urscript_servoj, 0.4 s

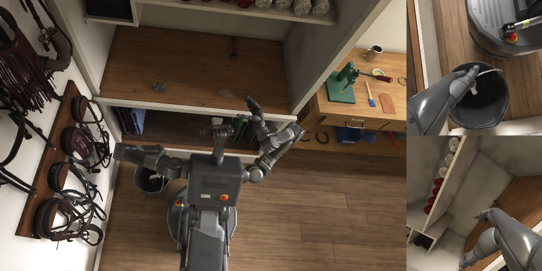R joints 146 40 -26 133 -110 97 -24, 387 -93 1153, 41 90 13, 91 -41 -1, 96, tips 15 -12 123, 21 106 124, 4 106 125, -13 107 122, -28 104 102. L joints 96 74 -122 119 62 -59 -7, 270 379 364, -48 57 -67, -20 67 71, 0, tips 64 -96 80, 23 -81 105, 5 -84 111, -13 -79 106, -32 -68 91. Torso joints 9. Camera -305 176 2212, 44 -7 -90, 5 -99 10
servoj([2.5461, 0.6979, -0.4534, 2.3151, -1.9115, 1.6980, -0.4104]) # right
rq_move(0) # right
set_thumb([0.015, -0.012, 0.123]) # right
set_index([0.021, 0.106, 0.124]) # right
set_middle([0.004, 0.106, 0.125]) # right
set_ring([-0.013, 0.107, 0.122]) # right
set_little([-0.028, 0.104, 0.102]) # right
servoj([1.6721, 1.2979, -2.1314, 2.0810, 1.0905, -1.0229, -0.1239]) # left
rq_move(255) # left
set_thumb([0.064, -0.096, 0.080]) # left
set_index([0.023, -0.081, 0.105]) # left
set_middle([0.005, -0.084, 0.111]) # left
set_ring([-0.013, -0.079, 0.106]) # left
set_little([-0.032, -0.068, 0.091]) # left
set_torso([0.009])

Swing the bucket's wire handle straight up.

servoj([2.5472, 0.6974, -0.4539, 2.3138, -1.9115, 1.6983, -0.4111]) # right
servoj([1.6816, 1.4202, -2.1100, 2.1038, 1.0991, -1.1650, -0.2114]) # left
set_thumb([0.064, -0.096, 0.079]) # left
set_ring([-0.013, -0.078, 0.106]) # left
